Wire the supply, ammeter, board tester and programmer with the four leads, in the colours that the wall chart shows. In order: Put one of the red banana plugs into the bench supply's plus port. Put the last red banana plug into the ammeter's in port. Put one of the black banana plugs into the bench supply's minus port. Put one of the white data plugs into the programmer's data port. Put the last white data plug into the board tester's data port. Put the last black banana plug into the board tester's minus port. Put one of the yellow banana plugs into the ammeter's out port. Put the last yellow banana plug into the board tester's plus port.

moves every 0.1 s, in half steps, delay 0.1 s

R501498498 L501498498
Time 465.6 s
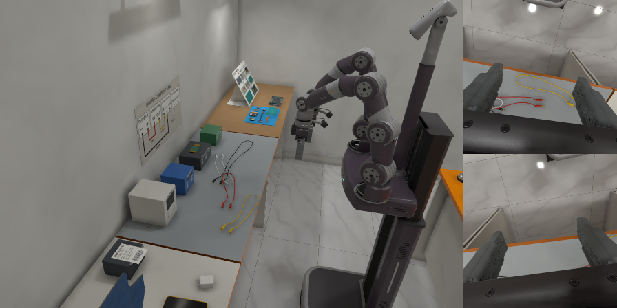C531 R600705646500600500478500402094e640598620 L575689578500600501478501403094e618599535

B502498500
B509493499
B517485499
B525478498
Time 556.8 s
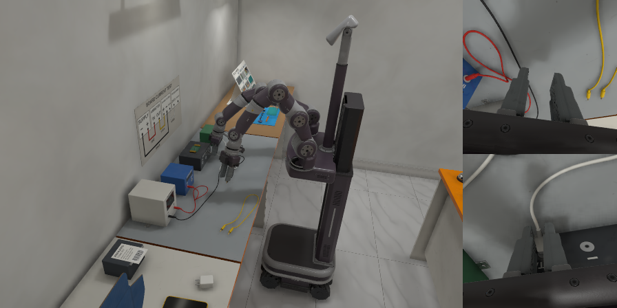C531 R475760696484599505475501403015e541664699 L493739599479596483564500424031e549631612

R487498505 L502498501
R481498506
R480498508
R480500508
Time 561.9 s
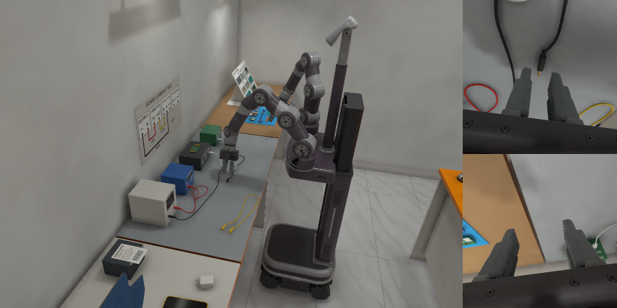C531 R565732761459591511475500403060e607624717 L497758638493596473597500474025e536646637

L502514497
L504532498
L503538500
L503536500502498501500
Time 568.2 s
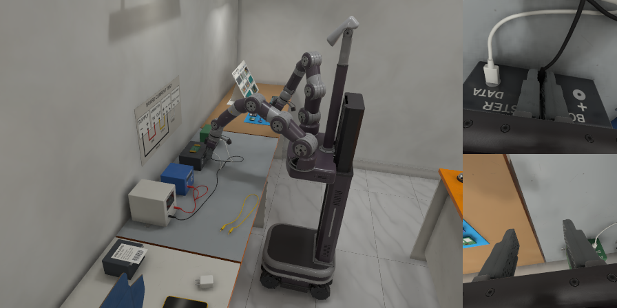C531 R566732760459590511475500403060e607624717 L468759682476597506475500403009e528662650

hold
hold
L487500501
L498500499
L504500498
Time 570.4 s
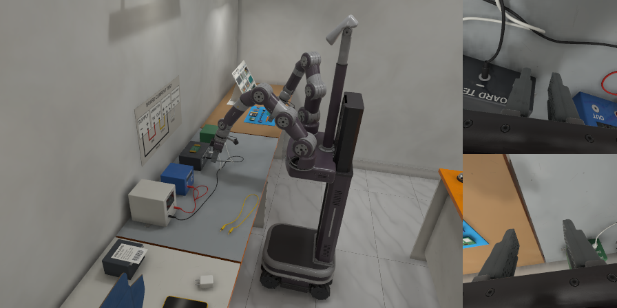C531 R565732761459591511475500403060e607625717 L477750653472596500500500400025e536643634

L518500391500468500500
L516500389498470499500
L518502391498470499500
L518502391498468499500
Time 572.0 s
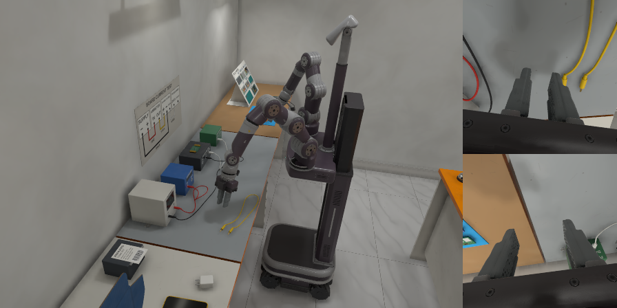C531 R565732760459590511475500403060e607625717 L491752556484596478582500442025e539644589

L515516423497478500500
L510522451499486502500
L503524478499492502500
L501516491
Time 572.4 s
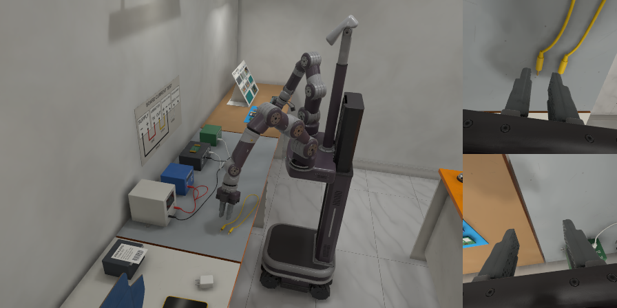C531 R565732760459590511475500403060e607625717 L493757544486596476588501452025e538649582

hold
hold
hold
hold
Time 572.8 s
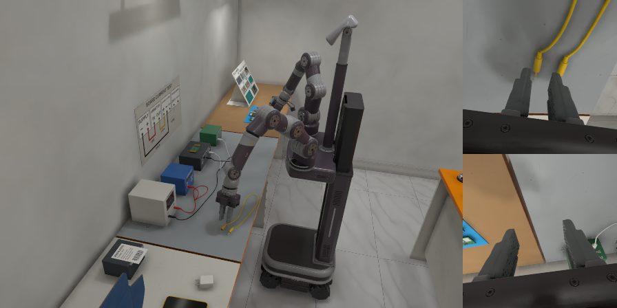C531 R565732760459591511475500403060e607625717 L493758544486596476588501452025e537649582

hold
L500498503
hold
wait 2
L497514500500498500500
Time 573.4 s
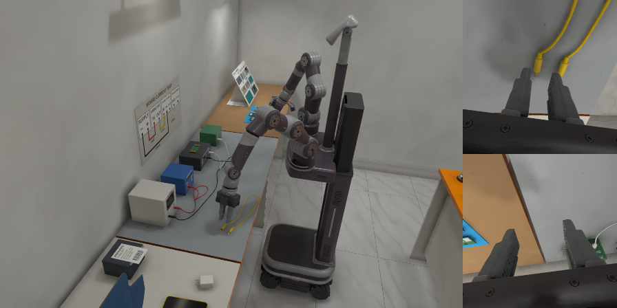C531 R565732760459591511475500403060e607625717 L493758544486596476588501452025e537649582

L494530498
L494536498500498500500
L497536500
L500526500
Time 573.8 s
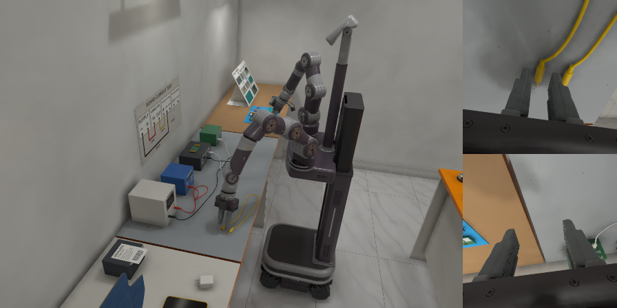C531 R565732760459591511475500403060e607625717 L491765544487596476589500454025e534655580

L503518502
L502506501
hold
hold
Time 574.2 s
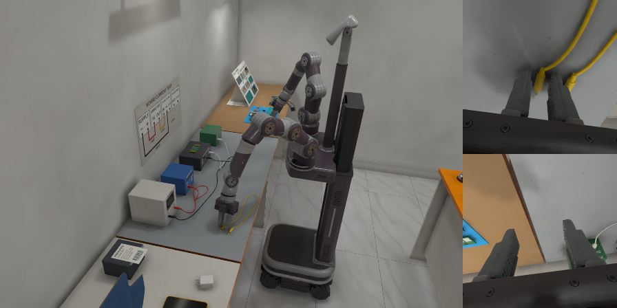C531 R565732760459590511475500403060e607625717 L492767544487596476589500454025e533656579

L502502501500500500475
hold
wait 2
L502500501
L502480501
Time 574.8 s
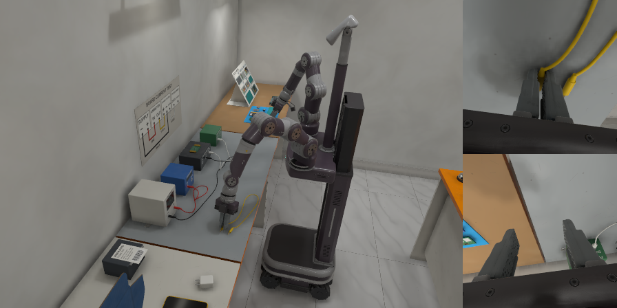C531 R565732760459590511475500403060e607625717 L491767544487596476589501454009e533656579

L499454504501502498500
L491432523500512500500
L484430547500526500500
L472452571500542500500
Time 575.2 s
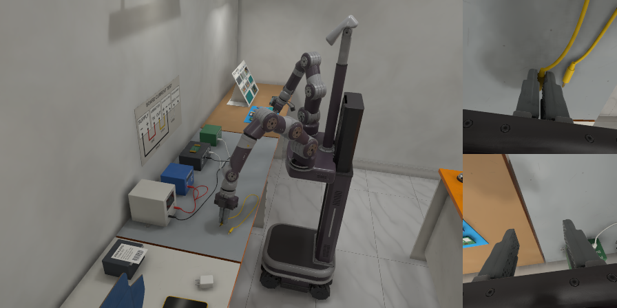C531 R565732760459591511475500403060e607625717 L490757548485596476585500448009e537647585

L464480587501552498500
L461494595501554498500
L463500596502556501500
L463498596502556501500
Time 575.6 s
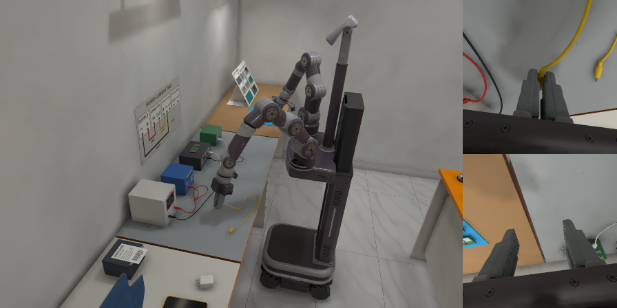C531 R565732760459591511475500403060e607625717 L482753567478596483559499419009e536645594

L464498597502556501500
L464498597502556501500
L464498597502556501500
L463498596502556501500
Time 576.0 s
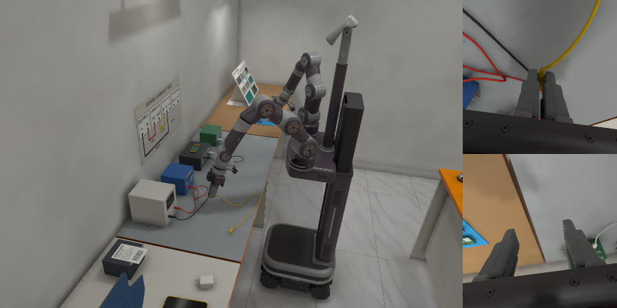C531 R565732760459591511475500403060e607625717 L473753590473596495515499401009e533645602

L464498594502554501500
L463502584502548501500
L464506570502540501500
L468512546502524501500
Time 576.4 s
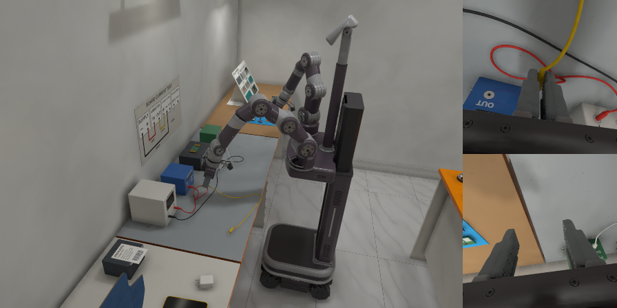C531 R565732760459591511475500403060e607625717 L466753607473596504483499402009e528648609

L474512523500510500500
L484506509500504500500
hold
hold
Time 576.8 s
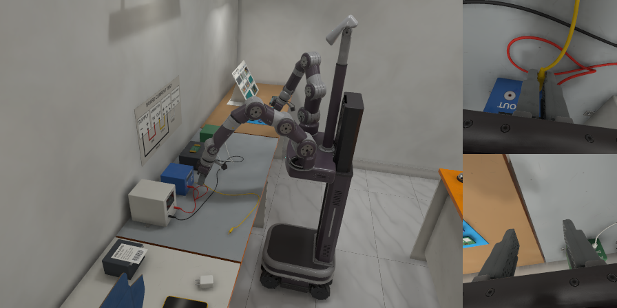C531 R565732760459591511475500403060e607625717 L461755612473596507474500403009e525651610

hold
L503500500
hold
L501502508
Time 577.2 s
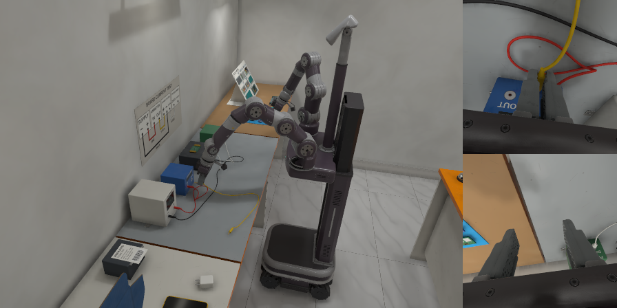C531 R565732760459591511475500403060e607625717 L462755612473596507475500403009e525651610

L503506524
L501510537
L497512547
L492512543
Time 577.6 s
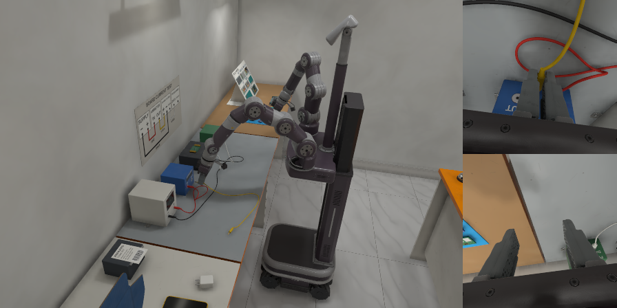C531 R565732760459591511475500403060e607625717 L461757618473596507475500403009e524653615

L486506527
L486500512502500501500
L487498505
L489498502
